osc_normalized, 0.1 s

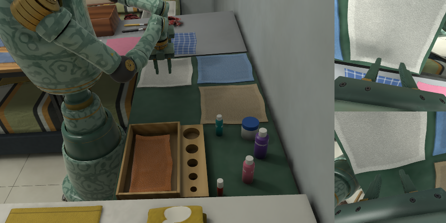R 389 33 844, 0 0 -100, 99 -16 0, 45. L 412 229 837, -2 0 -100, -99 16 2, 45. Base. Camera 355 -1112 1537, 2 78 -63, 99 -11 -10

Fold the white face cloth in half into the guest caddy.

[0.010, 0.051, -0.019, 0.000, 0.000, 0.000, 0.19, 0.011, 0.055, -0.025, 0.000, 0.000, 0.000, 0.18, 0.000, 0.000, 0.000]
